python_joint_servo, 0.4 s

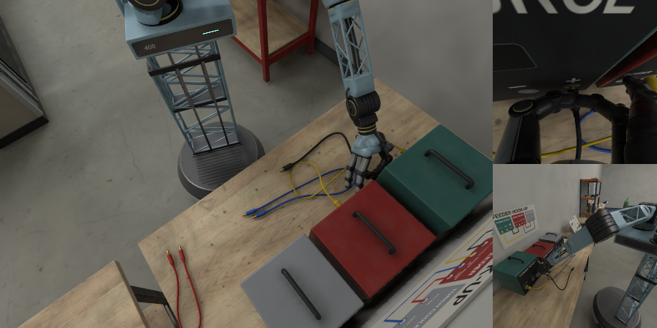R joints -81 85 -42 82 75 4 83, 658 600 947, 64 9 -76, 21 -98 6, 0, tips 0 -9 154, 30 94 177, 0 9 155, -30 95 176. Torso joints 835. Base. Camera 1019 143 1952, -47 1 -88, 22 97 -11
arm.servo_j([-1.419, 1.488, -0.731, 1.435, 1.316, 0.062, 1.457])
arm.gripper.move(0.000)
arm.move_thumb(0.000, -0.009, 0.154)
arm.move_index(0.030, 0.094, 0.177)
arm.move_middle(0.000, 0.009, 0.155)
arm.move_ring(-0.030, 0.095, 0.176)
torso.move(0.835)
base.move(0.000, 0.000, 0.000)

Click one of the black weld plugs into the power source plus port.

arm.servo_j([-1.408, 1.477, -0.704, 1.443, 1.314, 0.038, 1.440])
arm.move_thumb(0.000, -0.012, 0.158)
arm.move_index(0.030, 0.103, 0.172)
arm.move_middle(0.000, 0.014, 0.160)
arm.move_ring(-0.030, 0.103, 0.172)
